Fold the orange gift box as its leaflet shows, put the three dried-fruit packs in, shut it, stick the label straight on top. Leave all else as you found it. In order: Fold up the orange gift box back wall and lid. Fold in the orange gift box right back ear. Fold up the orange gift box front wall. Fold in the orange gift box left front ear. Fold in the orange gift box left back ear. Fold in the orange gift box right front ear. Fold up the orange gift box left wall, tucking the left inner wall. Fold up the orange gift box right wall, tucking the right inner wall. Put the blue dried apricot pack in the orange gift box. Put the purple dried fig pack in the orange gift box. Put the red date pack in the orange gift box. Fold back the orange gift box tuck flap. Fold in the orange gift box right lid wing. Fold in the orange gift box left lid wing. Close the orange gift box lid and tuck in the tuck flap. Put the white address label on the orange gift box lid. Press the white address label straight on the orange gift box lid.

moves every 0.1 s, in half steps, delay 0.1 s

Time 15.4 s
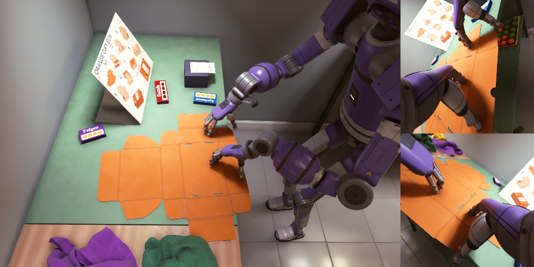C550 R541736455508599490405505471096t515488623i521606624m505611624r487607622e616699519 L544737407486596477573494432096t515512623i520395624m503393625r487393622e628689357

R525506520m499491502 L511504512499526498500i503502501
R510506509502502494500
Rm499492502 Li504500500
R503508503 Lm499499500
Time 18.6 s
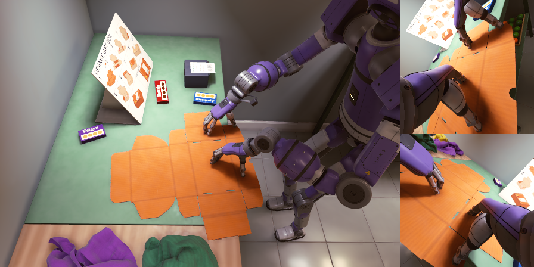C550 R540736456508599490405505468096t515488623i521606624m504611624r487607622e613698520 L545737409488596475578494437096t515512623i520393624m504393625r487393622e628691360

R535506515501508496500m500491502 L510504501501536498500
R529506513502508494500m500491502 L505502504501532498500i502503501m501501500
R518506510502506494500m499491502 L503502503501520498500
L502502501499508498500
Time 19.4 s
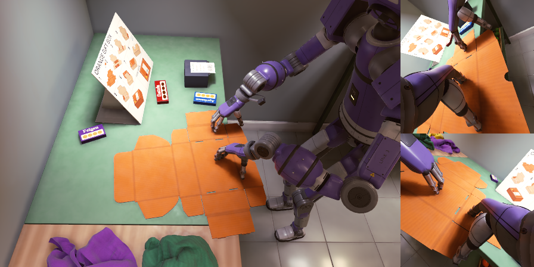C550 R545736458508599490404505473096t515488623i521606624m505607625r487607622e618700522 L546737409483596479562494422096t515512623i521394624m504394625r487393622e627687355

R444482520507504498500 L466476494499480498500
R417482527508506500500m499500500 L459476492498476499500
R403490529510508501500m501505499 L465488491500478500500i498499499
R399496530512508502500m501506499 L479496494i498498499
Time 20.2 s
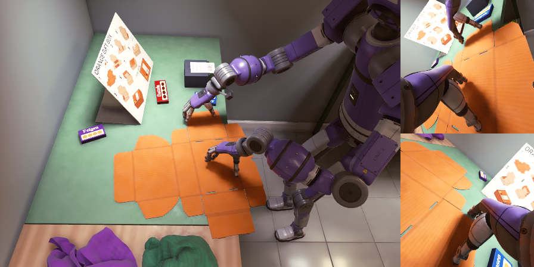C550 R514734468508600501402508481096t515488623i521606624m504606625r487607622e597691514 L538734407488596477574493433096t515512623i521398625m504394625r487393622e622688360

R497518503 L500520500
R506516502499500502500 L502516501
R510512501 L503510503
R512504502 L506508502
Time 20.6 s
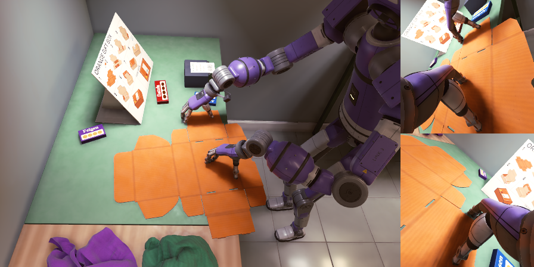C550 R514737469507600501402507482096t515488623i521606624m504607625r487607622e598692514 L538737407487596477574494433096t515512623i520397625m504394625r487393622e623689360

R516502503500502500500 L508506500498502499500i501496499
R518502503500504500500 L512506502498504499500i502495498
R522502504500506500500 L515506500499504498500
R527502506501506498500m500498501 L516504501499506498500i503497499
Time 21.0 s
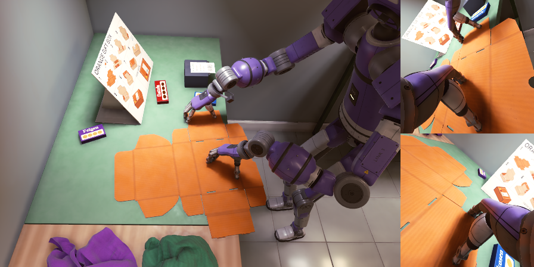C550 R518737469506600501401506485096t515488623i521607624m504608625r487607622e601693515 L540737407486596477573494432096t515512623i519393623m504394625r487393622e624689359

R532502505501506498500 L518504501499508498500i504498500
R531500507501508498500i500498501m500497501 L518504503499510498500
R531502507500508500500 L516504503499508498500i503501500
R531502507500506500500m500496501e520506517 L515504505499508498500m501501501e502492488
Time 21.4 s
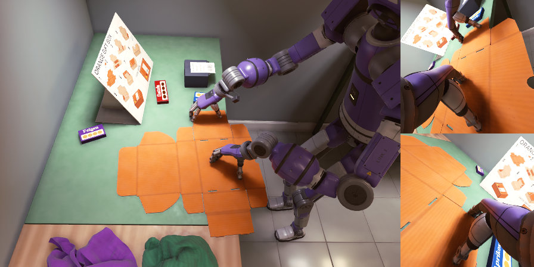C550 R524737471506600501401506490096t515488623i521606624m504608625r487607622e606696517 L543737408485596477570494429096t515512623i521393624m503393625r487393622e626688357

R529502509499506498500 L513504504499508498500
R527502508499508498500 L511504503499510498500i503499500
R525502508501508498500 L511506503499510498500m501499500
R522502509501508498500 L509506505499508498500
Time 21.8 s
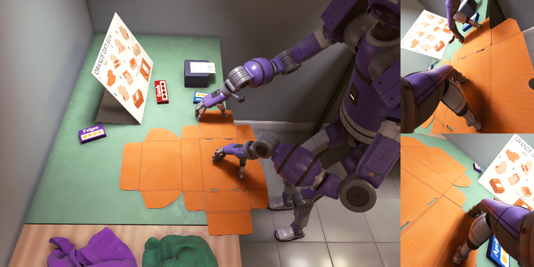C550 R529737472506600500400506494096t515488623i521606624m504607625r487607622e609696520 L544737408484596478566494425096t515512623i521395624m504395626r487393622e626687356

R518502510501508498500m500496500 L506506506499508498500
R510502507 Li502499500
hold
hold
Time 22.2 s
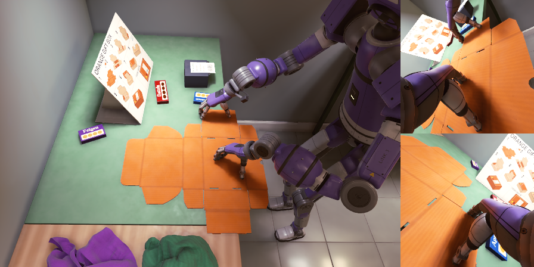C550 R533737474507600500400507498096t515488623i521606624m504606625r487607622e612698521 L545737409483596479563494423096t515512623i522394624m504394625r487393622e626687355

Rm500497501
hold
Li501499500e507516517
Lm500499500e517532532
Le521538542
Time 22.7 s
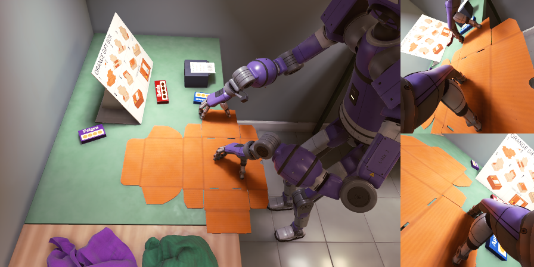C550 R532737474507600500400507498096t515488623i521605624m504606625r487607622e612697521 L545737409483596479563494423096t515512623i522394624m504394625r487393622e627688356

Le520538546
Ri500501500 Le518534545
Li501500500
hold
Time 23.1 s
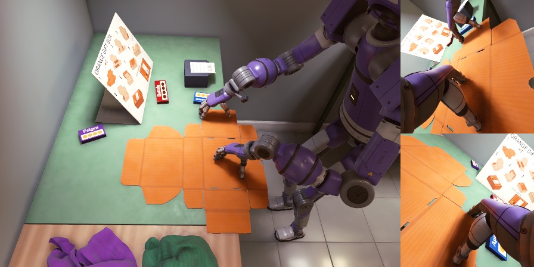C550 R532737474507600500400507498096t515488623i521605624m504606625r487607622e612698521 L545737409483596479563494422096t515512623i521394624m504393625r487393622e632696365

hold
R494472498494504498500
R487444496487508496500t500502501i500497501m500496500r500497500
R473438494476512495500t500508502i500492501m500493500r500492500
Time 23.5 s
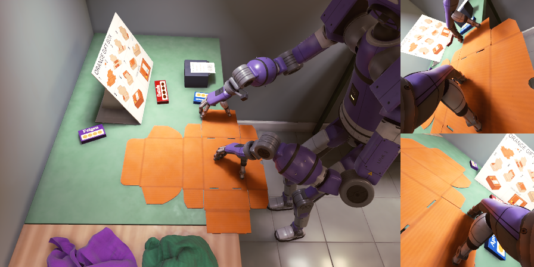C550 R532733473507600497400507500096t515488623i521605625m504604626r487607622e612697521 L545737409483596479563494422096t515512623i521394624m504393625r487393622e632696365

R465456491471516491500t500512501i500488500m500489499r500488500
R461464490467518492500t500513501m500489500r500488500 Li502501500m500500499
R461466490467518492500i500495498m500489500r500488500
R461464490467520492500t500505499m500495500r500495500
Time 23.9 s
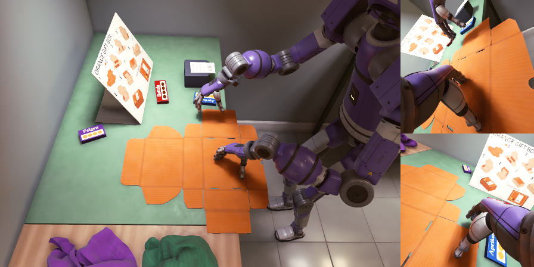C550 R525723471511596475401514509076t515501626i521591625m504592625r488593622e607696518 L545737409483596479563494422096t515512623i521394624m504393625r487393622e632696365

R463466491467520492500t500503498i500495500m500496500r500496500 Li502502501m500500501
R463466491467518492500t500499500i500494501m500498500r500498500 Li502503501m500500501
R463468491465518491500t500515500i500486500m500493499
R463468491465518491500t500502500i500499500m500499500
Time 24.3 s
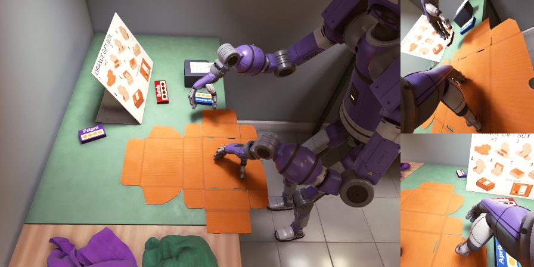C550 R516715467511585448405524519064t515506625i521584626m504586625r488587622e601694513 L545737409483596479563494422096t515512623i521394624m504393625r487393622e632696365

R466472490467518492500t500512500i500495500m500497500 Li501506502
R463476491468520495500t500495499i500506500m500503500 Li501507503
R462484493469520493500m500502500 Li501509503
R461490497469518493500
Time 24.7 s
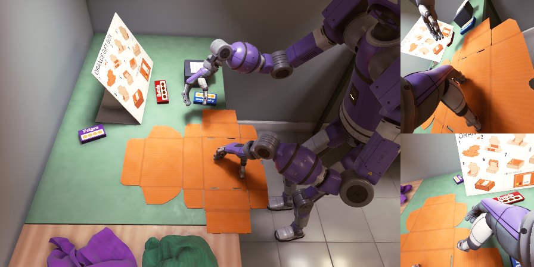C550 R508709465507569428410535525061t515510624i521585626m504586625r488587622e597693508 L545737409483596479563495422096t515512623i521395624m504393625r487393622e632696365

R461498498469518493500 L502506499498500499500
R460508502469518493500e488490498 L506512495505502510500
R460514502469518493500e488488507 L508516494510502522500
R459516504469518493500e487488502 L512514495505502531500i501507502
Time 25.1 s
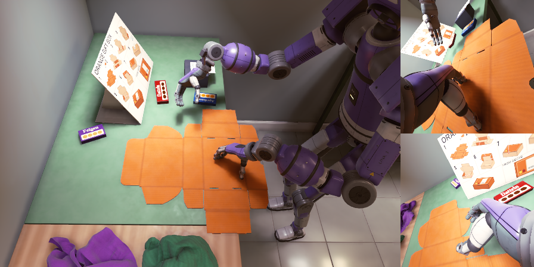C550 R499709465500550413415546526064t515507624i521586625m504587625r488587622e594690507 L545738409475595484562504422096t515513623i521398625m504393625r487393622e637697364

R459518504469518493500e484488497 L511510497500500535500
R457520504469518493500e484486497 L511512497497500537500i501506501
R457518504469520493500e480484492 L512512495498500535500i501505501
R457518504469520493500 L510512495500500535500t502499501
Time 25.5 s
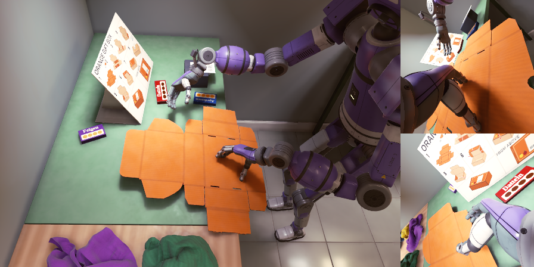C550 R492712465492531405420555525064t515507624i521586625m504587625r488587622e591688507 L546737410454587484560518422096t513513623i521399626m504393625r487393622e646699364

R460516502471518493500 L509512497500502534500t503499501
R475512501482510497500 L506512495497502522500
R490506499494504498500 Lt504499500i500505501
hold
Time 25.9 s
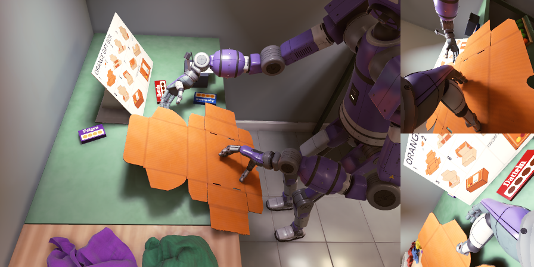C550 R485714465484515402425562522064t515507624i521586625m504587625r488587622e586684503 L547737409438577484555528422096t514512623i521400626m504393625r487393622e656700366

Lt504499501
Li500507502
Lt505499501
L499510496
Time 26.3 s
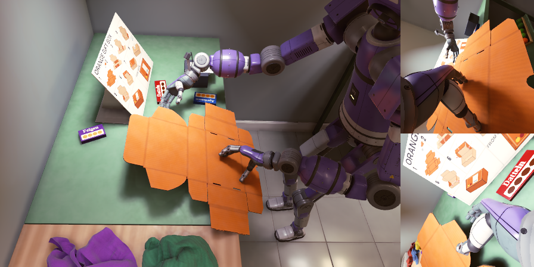C550 R485714466483515403425562523064t515507624i521586625m504587625r488587622e586684503 L547737409438576484555528422096t514512623i521400626m504393625r487393622e656700366

Li500505501
R498502499
Lt506499501i500503501
hold
hold
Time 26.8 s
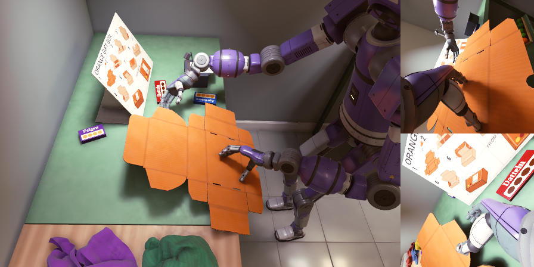C550 R485714466483516403425562523064t515507624i521586625m504587625r488587622e586684503 L547737409438576484555528422096t514512623i521401626m504393625r487393622e656700366

R500502460496496501500 Li501502500
R501504423492490500500 L499510498501500496500i501501500
R499504414492488500500 L495510496503500484500i501499499
R499502429492490500500 L493508496503498470500i501497499e461496492
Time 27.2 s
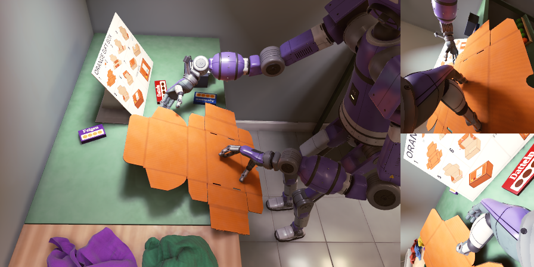C550 R485714458487512402424563518065t515507624i521586625m504587625r488587622e585682500 L547737409438577484555528421096t514512623i521402626m504393625r487393622e656700366

R501500456 L490510497501498463500t506499501i501495499e448494493
R501498477 L490512497502500461500i501495498e444492493
R507492492499498502500 L492512498500500465500i501493498
R514484494498496506500i500497500 L494514498501500469500i502493498
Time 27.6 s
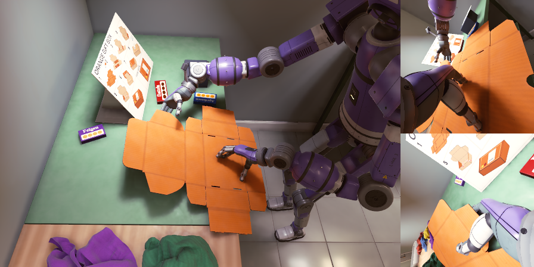C550 R485714448491509401424563513066t515507624i521589625m504587625r488587622e582680495 L546737409457589484561515422096t516512623i520400626m504393625r487393622e646698364

R532466497497488516500 L494516500501500469500t504500500i502493497
R550448501494482527500i500495500 L494518500499500470500i503493497
R567440506492480533500e560554537 L498518501498498479500t503501500
R581440508494478534500i500494500e563550561 Lt502501500i504492497
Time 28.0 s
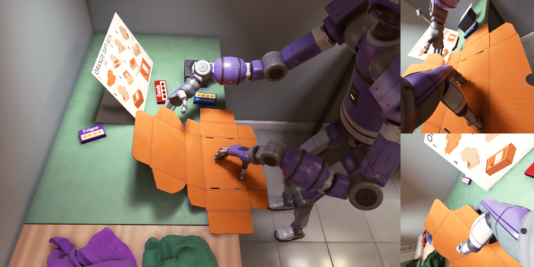C550 R491707447497506400417555506066t515507624i521590625m504587625r488587622e589687496 L545738409475596486562505422096t518511623i519398625m504394625r487393622e637696364

R592448507494478534500e563540574
R596460506495478532500i500495500e564534557 Lt502501500i505491497
R601474506496476532500i500496501m500499500 Lt501501499i505490496
R601484506496478532500i500498501
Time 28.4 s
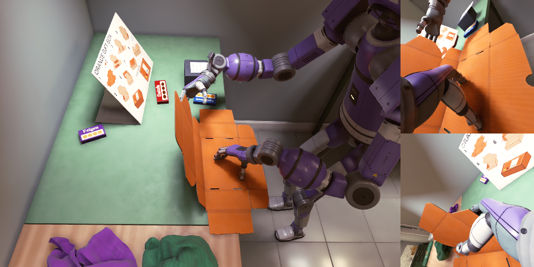C550 R511696449510504401406533492064t515507624i521585625m504587625r488588622e603696509 L545738409478596486563503422096t517511623i520397625m504393625r487393622e636696364

R603498506498478535500 Lt501502499i505491496
R600510507500478534500i500502500 Li505490496m500501500
R589520508501480530500i500503500r501497500 Lt500503499
R574524506501484525500r501496500
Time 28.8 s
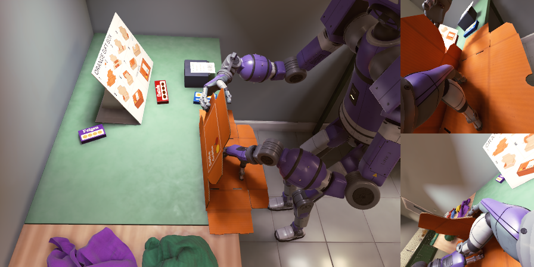C550 R535696451525510404403507476063t515507624i521584626m504587625r487590621e621703514 L545738409478596486563503422096t516511623i520396625m504393625r487393622e636696364

R549520504499488516500 Lt500504499i506490496
R529514502500492508500r501495500 Li506490496
R516510501501494504500 Li506490496
R512510502501496504500 Li506490496
